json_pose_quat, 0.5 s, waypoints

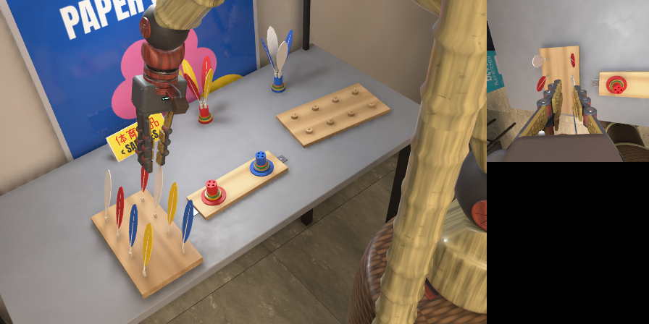R 501 408 176, -7 28 -96, 26 -92 -29, 22. Base. Camera -275 441 873, 69 -20 -70, -34 -94 -7
{"arm": {"position": [0.501, 0.408, 0.176], "rotation": [0.147, -0.980, -0.134, 0.018], "gripper": 0.022}, "base": [0.000, 0.000, 0.000]}

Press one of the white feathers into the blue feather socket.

{"arm": {"position": [0.498, 0.398, 0.178], "rotation": [0.146, -0.979, -0.138, 0.019]}}
